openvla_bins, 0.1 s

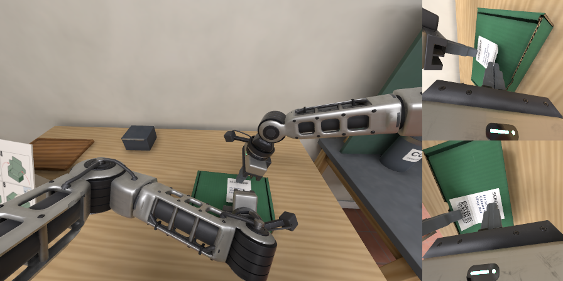R 92 120 507, -26 73 63, 13 -62 78, 0. L 78 174 444, 9 6 99, -9 99 -5, 0. Base. Camera 524, 0 -78 -62

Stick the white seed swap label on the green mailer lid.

128 130 129 128 129 129 1 128 128 128 128 128 128 0 128 128 128
